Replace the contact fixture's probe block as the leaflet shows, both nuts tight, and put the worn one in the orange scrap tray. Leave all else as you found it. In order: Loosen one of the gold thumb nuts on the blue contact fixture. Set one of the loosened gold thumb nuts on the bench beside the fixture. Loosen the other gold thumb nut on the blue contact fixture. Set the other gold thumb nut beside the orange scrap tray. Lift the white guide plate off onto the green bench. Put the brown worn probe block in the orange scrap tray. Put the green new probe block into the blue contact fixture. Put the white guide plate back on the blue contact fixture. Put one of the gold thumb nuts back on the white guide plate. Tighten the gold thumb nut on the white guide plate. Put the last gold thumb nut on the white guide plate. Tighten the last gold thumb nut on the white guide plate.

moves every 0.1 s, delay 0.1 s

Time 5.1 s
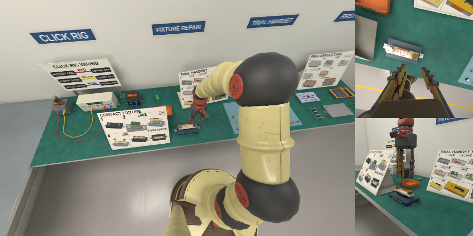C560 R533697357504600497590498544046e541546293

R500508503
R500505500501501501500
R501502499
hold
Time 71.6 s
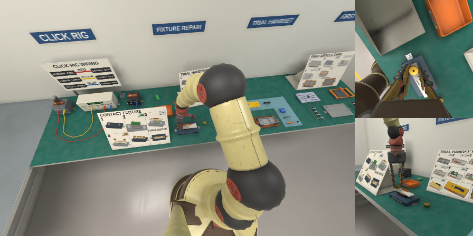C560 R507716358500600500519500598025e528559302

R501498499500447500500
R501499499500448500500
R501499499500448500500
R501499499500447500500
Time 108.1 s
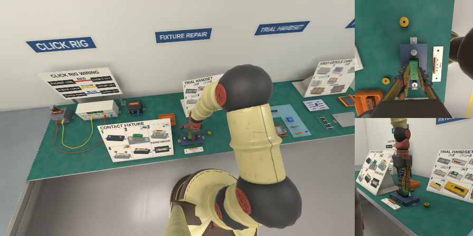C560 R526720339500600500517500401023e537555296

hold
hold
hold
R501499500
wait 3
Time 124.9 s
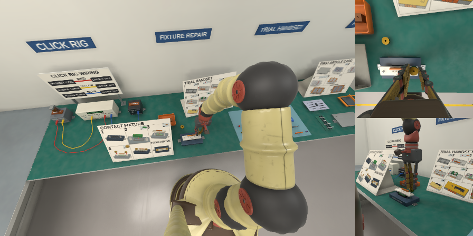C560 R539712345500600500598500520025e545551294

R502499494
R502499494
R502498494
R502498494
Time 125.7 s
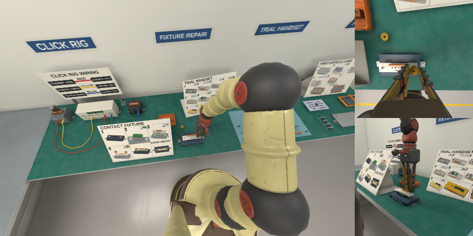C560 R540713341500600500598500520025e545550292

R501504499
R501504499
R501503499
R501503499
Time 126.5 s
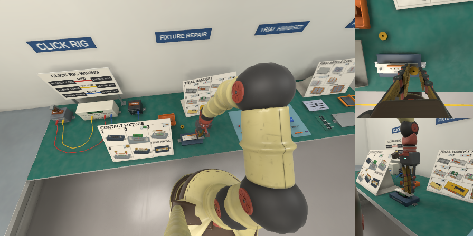C560 R540716341500600500598500520025e545552295

hold
hold
hold
R501498499500520500500
R501499499500540500500
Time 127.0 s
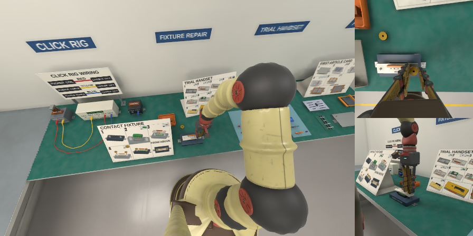C560 R540716341500600500598500518025e545552294

R501499499500550500500
R501499499500550500500
R501499498500550500500
R501499498500551500500
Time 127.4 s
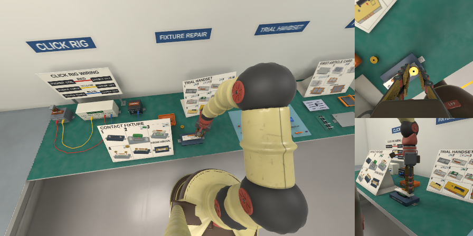C560 R540716341500600500586500449025e545552294

R501499498500551499500
R501499498500550499500
R500499498500550500500
R500499499500551500500
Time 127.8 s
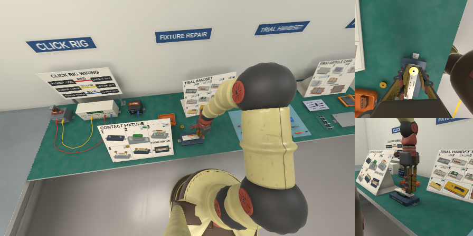C560 R540716341500600500530500405025e545552294

R500499499500551500500
R500499499500550500500
R500499499500550500500
R500499499500550500500
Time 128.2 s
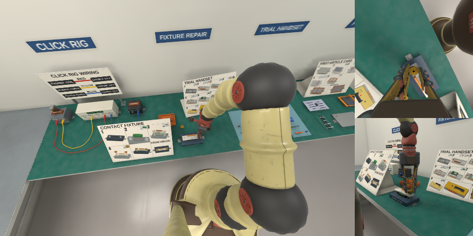C560 R540716341500600500458500409025e545552294

R500499499500551500500
R500499499500548500511
R500499499500536500500
R500499499500521500500
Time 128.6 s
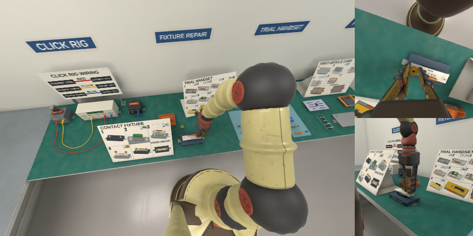C560 R540716341500600500410500457025e545552294

R500499499500509500500
R500499499500503500500
hold
R501498499
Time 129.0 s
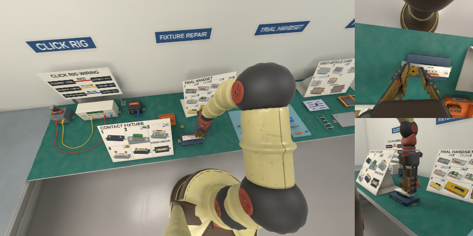C560 R540716341500600500405500470036e545552294

hold
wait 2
R501498499500477500500
R501498499500454500500
R501498499500444501500
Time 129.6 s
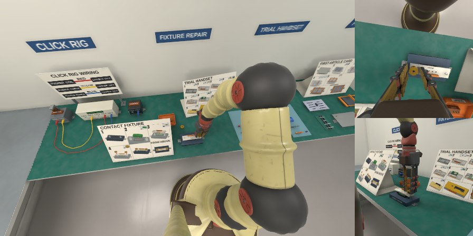C560 R540716341500600500409500459036e545552294

R501498499500443501500
R502498499500443500500
R502498499500443500500
R501498499500443501500
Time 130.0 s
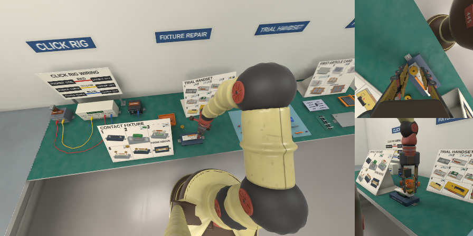C560 R540716341500600500468500405036e545552294

R501498499500443501500
R501499499501443501500
R501499499501443500500
R501499499500444500500
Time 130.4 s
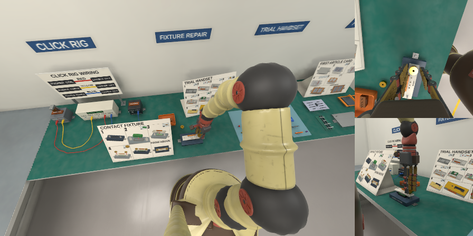C560 R540716341500600500549500413036e545552294

R501498499500444500500
R501498500500443500500
R501498500500443500500
R501499499500443501500
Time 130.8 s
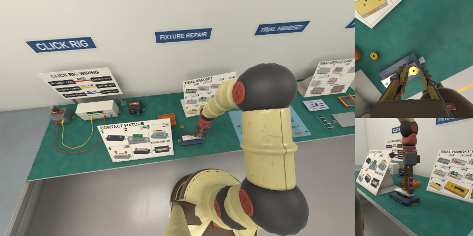C560 R540716341500600500597500476036e545552294

R501499499500443501500
R501499499500443500500
R500498499501443500500
R500498499500443500500
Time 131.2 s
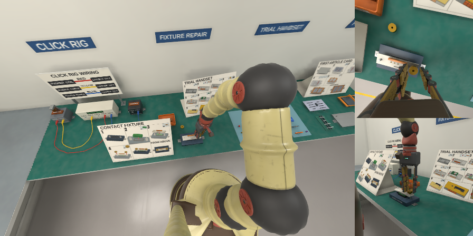C560 R540716341500600500583500556036e545552294

R500498499500444500500
R501499499500444501500
R501499499500443501500
R501498499501443501500
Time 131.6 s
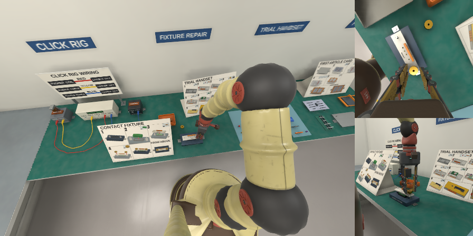C560 R540716341500600500526500597036e545552294

R500498499501443500500
R500498498500443500500
R500499499500443500482
R501499499500444501500
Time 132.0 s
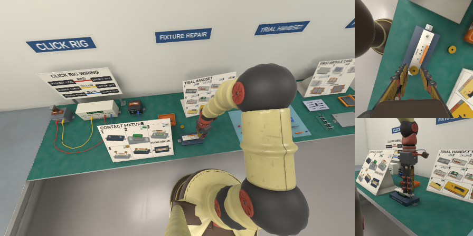C560 R540716341500600500438500578036e545552294

R501499499500447501500
R501498499500466500500
R501498499501487500500
hold
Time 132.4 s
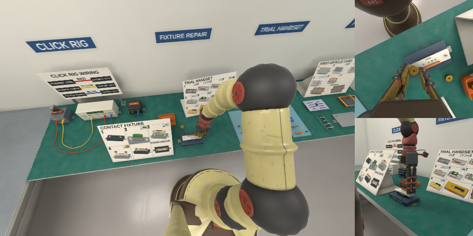C560 R540716341500600500402500520027e545552294

R501498498
hold
hold
R501498498499523500500
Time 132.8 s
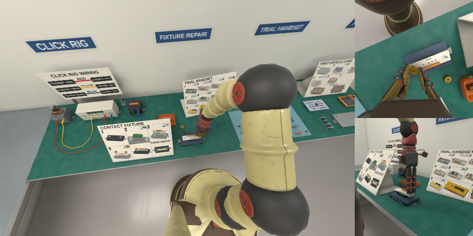C560 R540716341500600501402500519025e545552293

R501498499499545500500
R501498499500555500500
R501498499500556500500
R501498499500556500504
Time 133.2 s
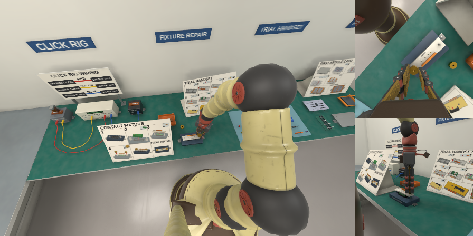C560 R540716341500600500417500556025e545552293

R501498499500556500500
R501498499499556500500
R501498499499556500500
R501498499500556500500
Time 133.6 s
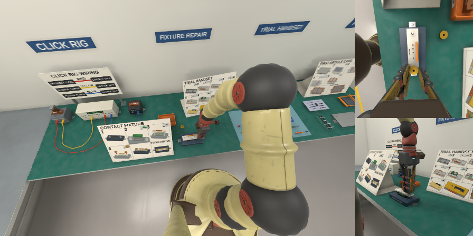C560 R540716341500600500494500600025e545552294

R501498499500556499500
R501498499500556500500
R501498499500556500500
R501498500500556500500
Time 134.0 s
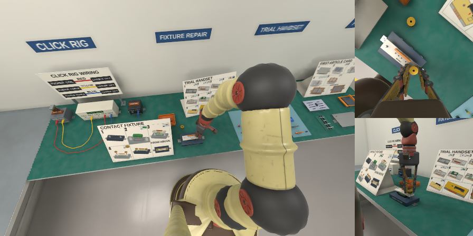C560 R540716341500600500561500579025e545552294

R501498500500556500500
R501498500500556500500
R501498500500556500500
R501498500500556500500
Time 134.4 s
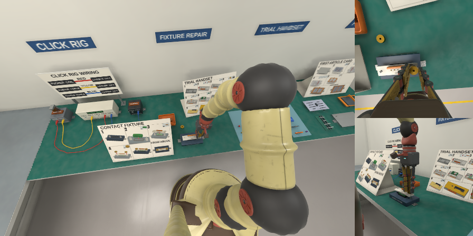C560 R540716341500600500600500500025e546552294

R501498500500556499500
R502498499500556499500
R502498499500556499500
R502498499500556499500
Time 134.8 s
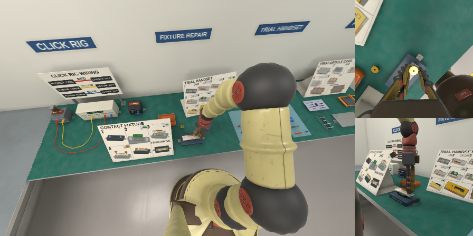C560 R540716341500600500569500428025e546552294

R502498499500556499500
R502498499500556499500
R502498499500556499500
R502498499500556499500
